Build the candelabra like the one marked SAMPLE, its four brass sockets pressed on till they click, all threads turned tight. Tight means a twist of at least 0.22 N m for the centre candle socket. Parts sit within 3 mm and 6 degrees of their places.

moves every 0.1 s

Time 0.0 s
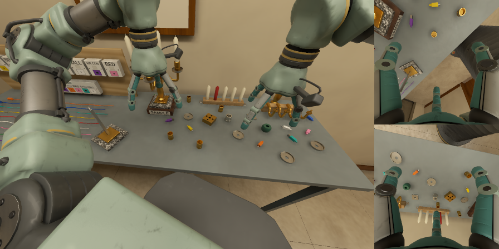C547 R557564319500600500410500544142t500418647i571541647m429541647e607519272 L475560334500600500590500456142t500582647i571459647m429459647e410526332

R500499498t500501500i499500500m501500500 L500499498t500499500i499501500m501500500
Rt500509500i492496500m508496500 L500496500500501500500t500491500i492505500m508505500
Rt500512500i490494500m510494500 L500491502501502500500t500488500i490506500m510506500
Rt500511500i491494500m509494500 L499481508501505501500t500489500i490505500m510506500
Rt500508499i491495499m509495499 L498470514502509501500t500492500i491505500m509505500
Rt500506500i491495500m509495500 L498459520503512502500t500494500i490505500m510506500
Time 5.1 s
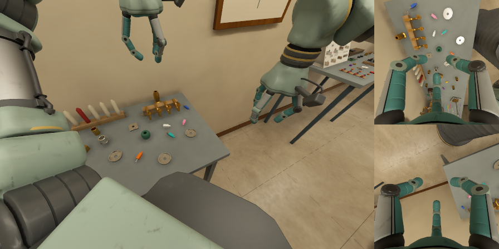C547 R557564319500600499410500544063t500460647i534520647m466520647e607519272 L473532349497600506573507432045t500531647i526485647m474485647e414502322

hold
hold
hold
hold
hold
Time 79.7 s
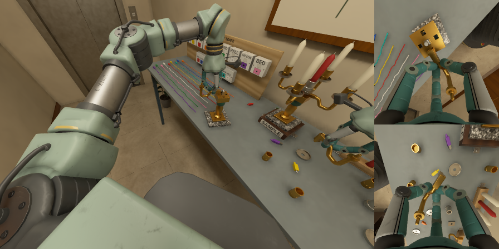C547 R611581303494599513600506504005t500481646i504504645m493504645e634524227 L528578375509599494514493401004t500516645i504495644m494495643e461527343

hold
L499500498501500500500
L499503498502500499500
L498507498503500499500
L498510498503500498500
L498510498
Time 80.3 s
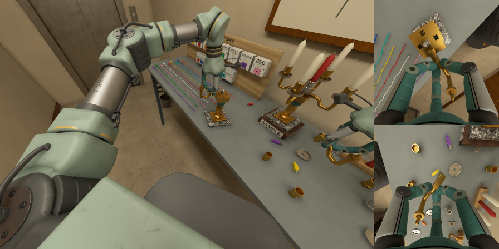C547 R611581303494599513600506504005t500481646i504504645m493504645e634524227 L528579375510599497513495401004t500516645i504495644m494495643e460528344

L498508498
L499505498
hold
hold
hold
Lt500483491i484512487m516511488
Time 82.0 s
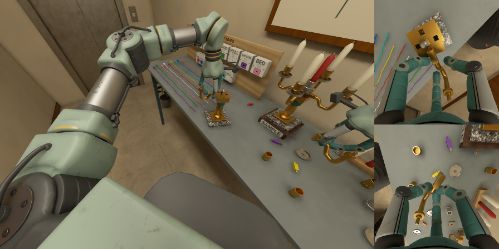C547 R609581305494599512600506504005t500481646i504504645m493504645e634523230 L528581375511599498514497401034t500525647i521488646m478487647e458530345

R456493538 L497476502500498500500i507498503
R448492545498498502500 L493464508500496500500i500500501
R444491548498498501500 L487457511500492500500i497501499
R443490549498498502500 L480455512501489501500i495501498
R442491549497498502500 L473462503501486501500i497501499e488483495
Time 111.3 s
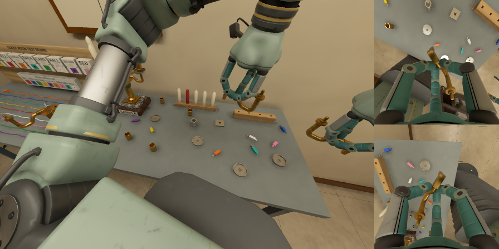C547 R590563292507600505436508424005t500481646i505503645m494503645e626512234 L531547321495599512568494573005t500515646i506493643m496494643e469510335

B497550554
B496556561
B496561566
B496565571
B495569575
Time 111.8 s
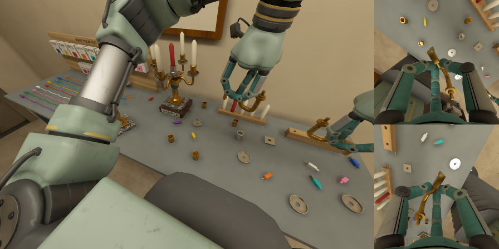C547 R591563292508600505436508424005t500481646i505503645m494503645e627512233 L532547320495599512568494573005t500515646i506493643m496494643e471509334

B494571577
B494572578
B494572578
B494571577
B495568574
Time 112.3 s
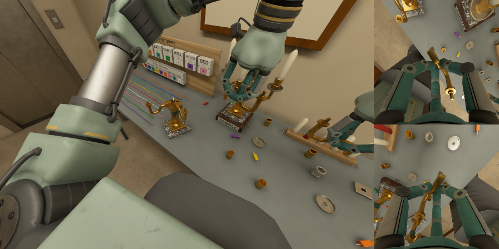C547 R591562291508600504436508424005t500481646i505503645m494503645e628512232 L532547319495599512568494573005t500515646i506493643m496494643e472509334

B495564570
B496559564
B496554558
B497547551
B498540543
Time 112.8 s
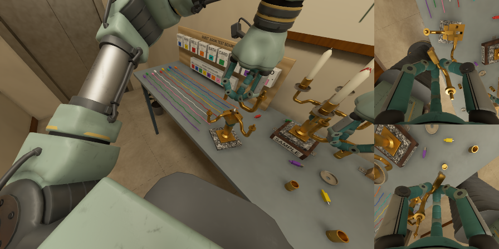C547 R592562291508600504436509424005t500481646i505503645m494503645e629512232 L533547320496599512568494573005t500515646i506493643m496494643e473509334

B499531535
B499523525
B500514515
hold
hold
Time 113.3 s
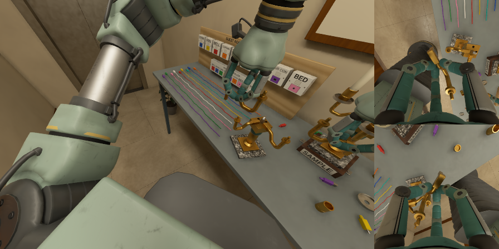C547 R592562292508600504436509424005t500481646i505503645m494503645e629512232 L533547320496599512568494573005t500515646i506493643m496494643e474509334

hold
hold
hold
hold
hold
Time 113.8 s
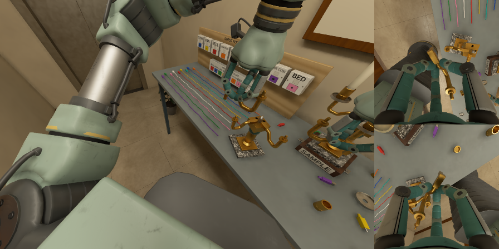C547 R591562292508600505436509424005t500481646i505503645m494503645e628512233 L533547320495599512568494573005t500515646i506493643m496494643e472509334

hold
hold
R496498505500502500500 L497499500500497500500
R491497512500504500500 L493500502500494499500
R483496526500508500500 L488502504500488498500
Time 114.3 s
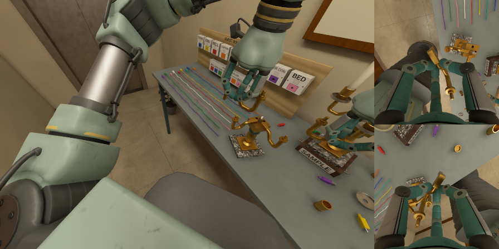C547 R591562293508600504435508425005t500481646i505503645m494503645e627512235 L532547320495599512566494575005t500515646i506493643m496494643e471510335

R476496538500512499500 L484504507500482497500
R470496548500516499500 L481505508500477497500e482505506
R467496554501519499500 L479505509501475497500e481505506
R466496557501520499500 L478505509501474497500
R465496558501520499500 L479505508501474497500
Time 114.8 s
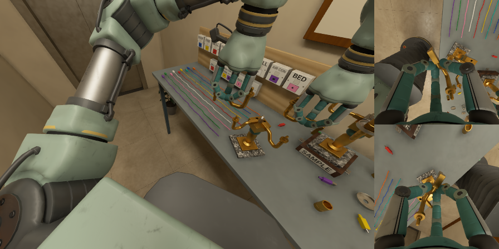C547 R581561311509600502420509440005t500481646i505503645m494503645e616509253 L526550323495599512542492590005t500515646i506493643m496494643e465512337

R465497558501520499500 L479505508500474497500e479508507
R465499557501520499500 L479506508500474497500e478506505
R467502555501520499500 L479506509500473497500e478507505
R469507550501519499500 L479506509501473497500e480510506
R476516539502519499500 L480505508501474498500e481511506
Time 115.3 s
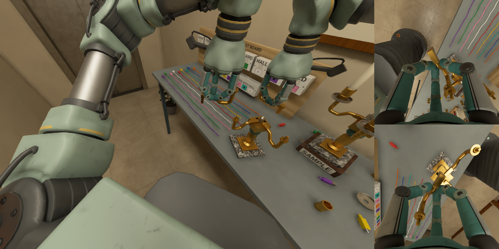C547 R568562334511599499407510464005t500481646i505503645m494503645e597509274 L518553327495599510507490599005t500515646i506493643m496494643e457515339

R483524528502517499500 L481504507501476498500e482508504
R491527515502514499500 L485504505500481498500e484505502
R496524506501510499500 L490502503500486499500e487502501
R499515500 L494501501500491499500e492500500
Le497500500
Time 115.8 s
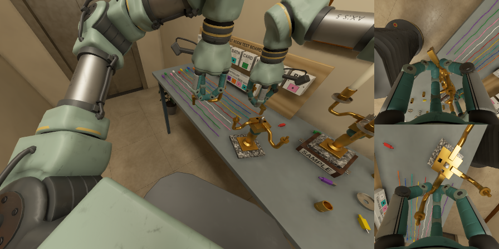C547 R563571341513599498402512481005t500481646i505503645m494503645e592516281 L512555330495599509481490598005t500515646i506493643m496494643e451517340

R500502498501501500500 L499499499
hold
hold
hold
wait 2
R501498497 L502498497
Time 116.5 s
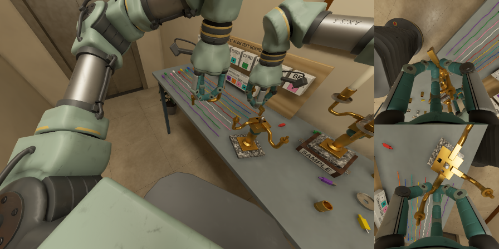C547 R563572341513599499402512482005t500481646i505503645m494503645e592516281 L512555330495599509479490597005t500515646i506493643m496494643e450517340

R502498497
hold
L501499498
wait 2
R499500498
R499502498
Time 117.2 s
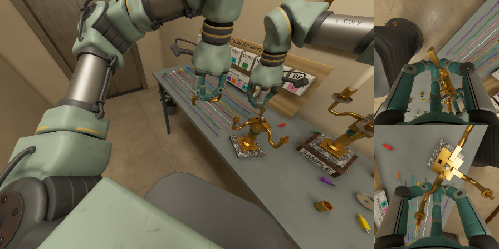C547 R564572341513599499402512482005t500481646i505503645m494503645e592516281 L512555330495599509479490597005t500515646i506493643m496494643e451517340

R499505497
R499507497501500501500
R498508498
R498507498
R498506499500500501500
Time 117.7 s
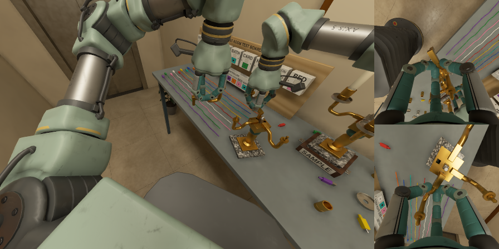C547 R563575341512599499402512482005t500481646i505503645m494503645e594518281 L512555330495599509479490597005t500515646i506493643m496494643e451517340

R498504499
R499504499499501502500
R500504498498501502500
R501504497497500502500
R502503497497500502500
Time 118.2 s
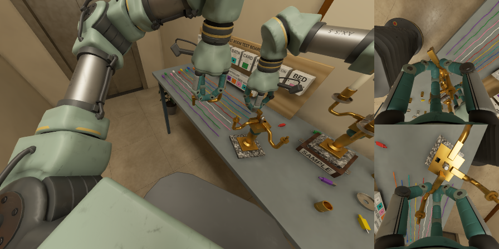C547 R563577341510599498402510483004t500481646i504503645m494503645e594520282 L512555330495599509479490597005t500515646i506493643m496494643e451517340

hold
Ri478487482
hold
hold
R500500496
R500498496
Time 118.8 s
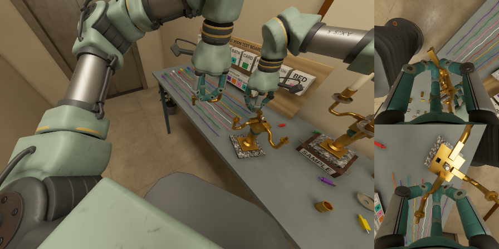C547 R563577341509600496402508482004t500481646i504503645m494503645e593520282 L512555329495599509479490597005t500515646i506493643m496494643e451517340

R500496497
R500494497500500500500
R500493498
R500493499
hold
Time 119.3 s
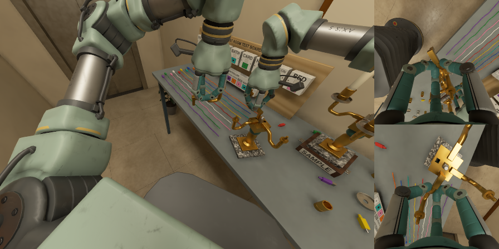C547 R563575341509600496402508482004t500481646i504503645m494503645e593519282 L512555330495599509479490597005t500515646i506493643m496494643e451517340

hold
hold
hold
R501497498503500500500
R501495497505500500500
R501493496509500500500
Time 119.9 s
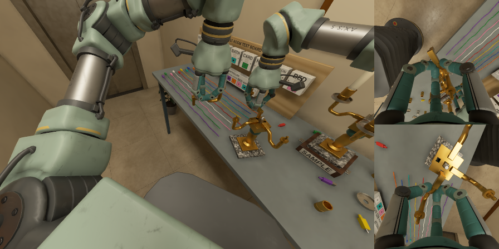C547 R563575341509600498402508483004t500481646i504503645m494503645e593519281 L512555330495599509479490597005t500515646i506493643m496494643e451517340

R501491496511500500500
R502491495511500500500
R501492496509499500500
R501495497
R500497498503500500500
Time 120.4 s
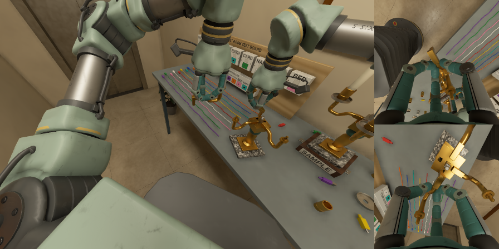C547 R563573341509599510402511483004t500481646i504503645m494503645e599518278 L512555330495599509479490597005t500515646i506493643m496494643e450517340

hold
hold
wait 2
R500500498499500499500
R500502499498500499500
R499505499497500499500
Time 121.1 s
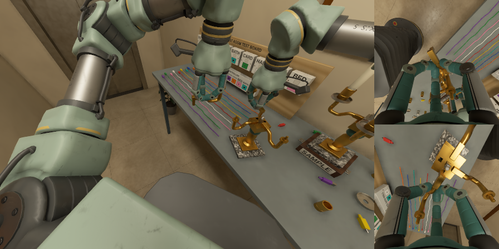C547 R564573341510599511402511484004t500481646i504503645m494503645e599518278 L512555330495599509479490597005t500515646i506493643m496494643e451517340

R498507500497500499500
R497508499
R497507499498500500500
R497506499
R498504499
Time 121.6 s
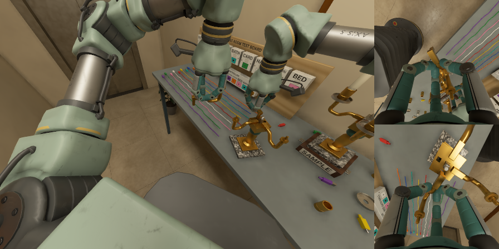C547 R563576341510599507402511483004t500481646i504503645m494503645e597520279 L512555330495599509479490597005t500515646i506493643m496494643e451517340

R500504499499500501500
R501503499498500502500
R501503498498500503500
R501501498498500503500
R501500498
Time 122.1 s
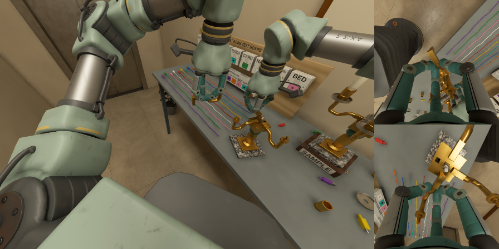C547 R563578341508600505402508483004t500481646i504503645m494503645e598521280 L512555330495599509479490597005t500515646i506493643m496494643e451517340

hold
hold
hold
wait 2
R500499499499500500500
R500501499499500501500
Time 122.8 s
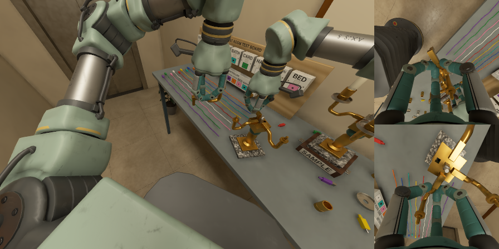C547 R563578341507600504402507483004t500481646i504503645m494503645e598522280 L512555330495599509479490597005t500515646i506493643m496494643e451517340

R501504499498500502500
R501506499498500502500
R501508499498500502500
R501508499
R500507499
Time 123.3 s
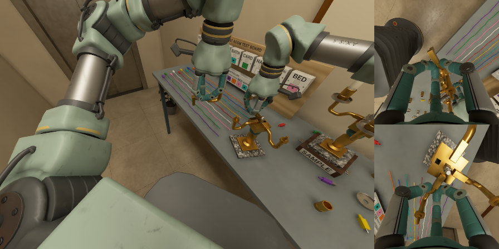C547 R563581341505600501402505483004t500481646i504503645m494503645e598524281 L512555330495599509479490597005t500515646i506493643m496494643e451517340

R500504499500500501500
R500502499
hold
hold
hold
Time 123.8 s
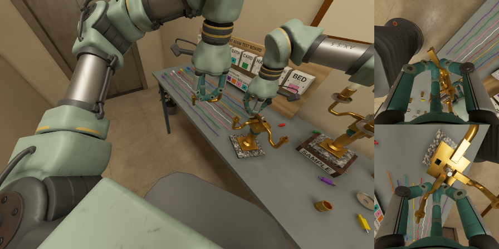C547 R563582342504600501402504483004t500481646i504503645m494503645e598525281 L512555330495599509479490597005t500515646i506493643m496494643e451517340

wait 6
Rt500510496i488493492m512493492
Rt500499500i499500500m501500500
Rt500498500i501501500m499501500
Rt500498500i502501500m498501500
Rt500497499i503501499m497501499
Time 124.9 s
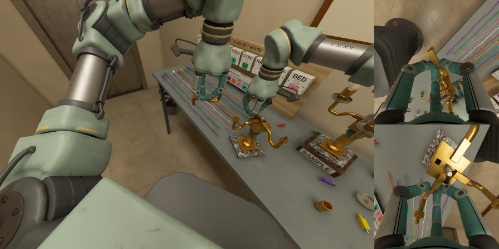C547 R563583342504600501402504483010t500478646i507505646m492505646e598525281 L512555330495599509479490597005t500515646i506493643m496494643e451517340

Rt500492500i510506500m490506500
Rt500491501i515508501m488507501
Rt500495501m489506501
Rt500501501m493504501
Rt500505500i509504502
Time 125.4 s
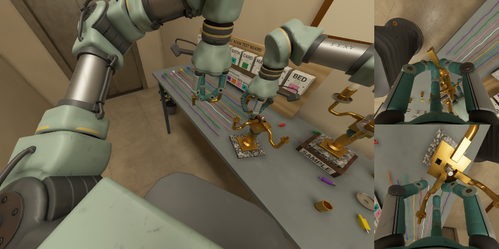C547 R563582342504600501402504483031t500472647i516510644m480512646e598525281 L512555330495599509479490597005t500515646i506493643m496494643e451517340

R501499497i510504503
R501498497i511504503
R502494497i511504503
R502487496i512504503
R504475493500498500500i512503504
